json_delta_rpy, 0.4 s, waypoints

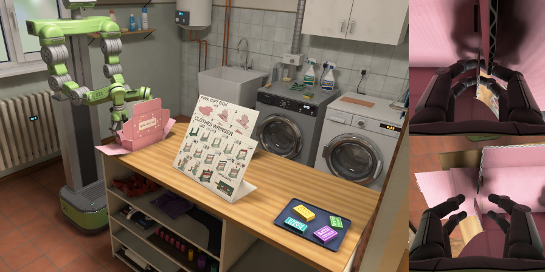R 546 -121 944, 0 0 -100, 7 100 0, 41, tips 19 -29 147, 18 29 147, -18 29 147, -18 -28 146. L 600 114 890, 46 -4 -89, 7 100 0, 0, tips 18 10 142, 18 -5 141, -18 -5 140, -18 8 142. Base. Camera 1943 -1141 1739, -56 71 -43, 78 63 4

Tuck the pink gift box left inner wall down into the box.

{"right": {"position": {"x": 2.9, "y": 5.5, "z": -43.0}, "rotation": {"roll": 0.1, "pitch": -0.2, "yaw": -0.1}, "grip": 0.23, "thumb": {"thumb_x": 0.0, "thumb_y": 4.6, "thumb_z": -1.0}, "index": {"index_x": 0.0, "index_y": -6.6, "index_z": -1.0}, "middle": {"middle_x": 0.0, "middle_y": -6.6, "middle_z": -1.0}, "ring": {"ring_x": 0.0, "ring_y": 5.5, "ring_z": -1.0}}, "left": {"position": {"x": -0.6, "y": -0.9, "z": -5.2}, "rotation": {"roll": 0.2, "pitch": 1.0, "yaw": 0.3}, "thumb": {"thumb_x": 0.0, "thumb_y": -3.5, "thumb_z": -1.9}, "index": {"index_x": 0.0, "index_y": 5.6, "index_z": -3.0}, "middle": {"middle_x": 0.0, "middle_y": 6.1, "middle_z": -2.0}, "ring": {"ring_x": 0.0, "ring_y": -7.4, "ring_z": -3.0}}, "base": {"forward": 0.6, "left": 0.2, "turn_left": 0.0}}
